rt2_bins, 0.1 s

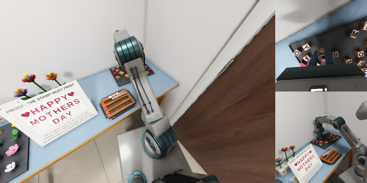R 667 56 47, 0 1 -100, -5 -100 -1, 23. Camera -4 129 531, 59 -18 -79, -28 -96 0

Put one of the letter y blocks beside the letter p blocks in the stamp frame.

0 124 130 135 128 128 123 255
